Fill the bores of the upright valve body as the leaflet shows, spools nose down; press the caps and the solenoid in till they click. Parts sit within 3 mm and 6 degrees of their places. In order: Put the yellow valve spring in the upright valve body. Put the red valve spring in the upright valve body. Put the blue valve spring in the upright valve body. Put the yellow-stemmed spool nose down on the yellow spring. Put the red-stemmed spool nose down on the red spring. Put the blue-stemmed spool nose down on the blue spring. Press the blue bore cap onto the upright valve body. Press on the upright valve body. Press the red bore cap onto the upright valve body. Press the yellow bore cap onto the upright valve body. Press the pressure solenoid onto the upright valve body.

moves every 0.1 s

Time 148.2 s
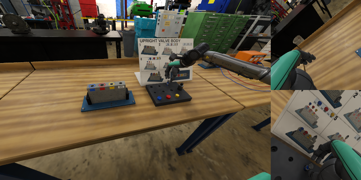C540 R559578372500600500477500597024t515527624i524566625m506566625r490540566l478539560e616532280 L406521301500600500525500403096t515512623i521394624m504394625r487393622l472396602e379525218 E485528

R501516500
R500508499
hold
hold
hold
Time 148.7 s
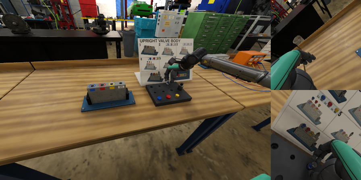C540 R560581372500600500477500597024t515527624i524566625m506566625r490540566l478539560e616534280 L406521301500600500525500403096t515512623i521394624m504394625r487393622l472396602e380525218 E485528

R499499501t500505500i500496500m500495500
hold
R499499501t500505500i500496500m500495500
Rt500505500i500496500m500495500
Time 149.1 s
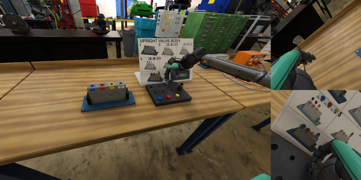C540 R559581373500600500477500597014t515532624i524562625m506561625r490540566l478539560e615533280 L406521301500600500525500403096t515512623i521394624m504394625r487393622l472396602e380525218 E485528

R500499500t500504500i500496500m500495500
Rt500505500i500496500m500495500
Rt500500499i500496501m500499500
Rt500500499i500496500
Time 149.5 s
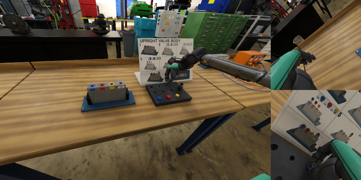C540 R559581373500600500477500597009t515534625i524558626m506558626r490540566l478539560e615533280 L406521301500600500525500403096t515512623i521394624m504394625r487393622l472396602e380525218 E485528

Ri500494500m500500499
Rt500505499i499498499m500497499
Rt501511497i499497498m500494498r500500498l501500498
Rt502515495i498495497m500493497r500500497
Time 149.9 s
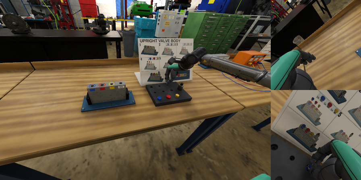C540 R559581373500600500477500597006t515535624i524556625m507557626r490540565l479539559e615533280 L406521301500600500525500403096t515512623i521394624m504394625r487393622l472396602e380525217 E485528

Rt501511497i499495498m499494497r500500497l501500497
R500498500r500500497
R500492500r500500497l501500497
R499484499m500495498r500500497
